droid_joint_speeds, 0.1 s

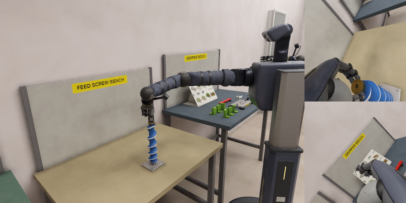R joints 39 25 -3 136 -113 70 -88, 438 -67 594, -1 100 -5, 100 1 5, 96, tips 15 -12 123, 21 106 124, 4 106 125, -13 107 122, -28 104 102. L joints 81 94 107 53 -69 -111 -133, -115 742 294, -1 0 -100, -99 -17 1, 27, tips 17 -26 124, 24 -68 125, 6 -67 125, -10 -43 56, -22 -42 51. Torso joints 777. Camera -1236 565 731, 95 14 -27, 13 -99 -4

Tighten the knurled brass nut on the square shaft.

[-0.01, 0.00, 0.00, -0.02, 0.01, -0.01, -0.02, 0.00, 0.000, 0.000, 0.000, 0.000, 0.000, 0.000, 0.000, 0.000, 0.000, 0.000, 0.000, 0.000, 0.000, 0.000, 0.000, 0.18, 0.21, -0.03, -0.63, -0.33, -0.15, -0.34, 0.88, -0.015, 0.003, 0.002, 0.000, 0.000, 0.000, 0.000, 0.000, 0.000, 0.000, 0.000, 0.000, 0.000, 0.000, 0.000, 0.000]
